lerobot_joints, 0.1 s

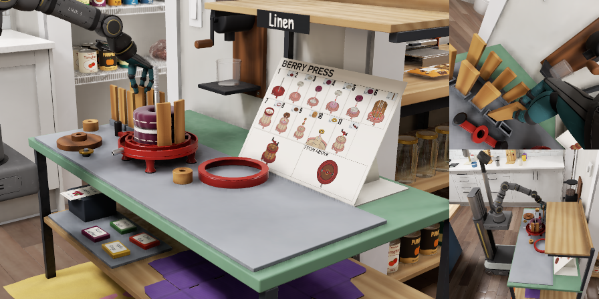R joints -40 23 -37 96 15 30 0, 567 81 155, -3 0 -100, 100 -2 -3, 7, tips 12 25 105, 18 43 106, 3 46 105. Torso joints 494. Base. Camera -361 -1557 558, 57 76 -30, 80 -60 0
{"j1.pos": -39.7, "j2.pos": 23.0, "j3.pos": -36.8, "j4.pos": 96.4, "j5.pos": 15.1, "j6.pos": 30.5, "j7.pos": -0.2, "grip.pos": 9, "thumb_x.pos": 12.1, "thumb_y.pos": 24.8, "thumb_z.pos": 105.0, "index_x.pos": 17.8, "index_y.pos": 42.9, "index_z.pos": 105.6, "middle_x.pos": 3.1, "middle_y.pos": 46.3, "middle_z.pos": 104.5, "t1.pos": 494.1, "forward.pos": 0.0, "left.pos": 0.0, "turn_left.pos": 0.0}

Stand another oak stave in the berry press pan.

{"j1.pos": -37.3, "j2.pos": 21.2, "j3.pos": -39.4, "j4.pos": 94.0, "j5.pos": 13.9, "j6.pos": 34.9, "j7.pos": 0.3, "grip.pos": 0, "thumb_x.pos": 13.0, "thumb_y.pos": 31.1, "thumb_z.pos": 103.8, "index_x.pos": 17.6, "index_y.pos": 41.4, "index_z.pos": 104.8, "middle_x.pos": 3.1, "middle_y.pos": 46.5, "middle_z.pos": 104.7, "t1.pos": 494.1, "forward.pos": 0.0, "left.pos": 0.2, "turn_left.pos": 0.0}
